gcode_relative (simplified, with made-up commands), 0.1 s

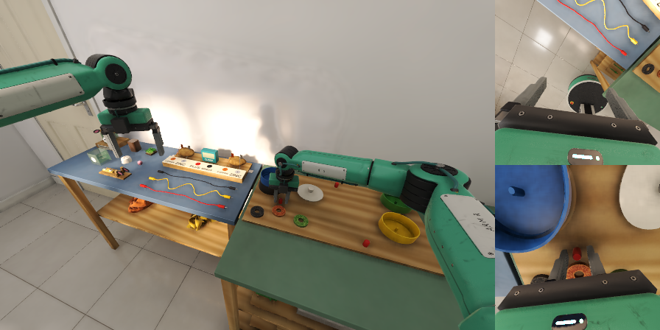R 680 -200 30, 0 0 -100, -27 -96 0, 34. L 632 261 315, 0 0 -100, 0 -100 0, 110. Base. Camera 145 -8 583, 82 -8 -56, -9 -100 0

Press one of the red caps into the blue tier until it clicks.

G4 P0
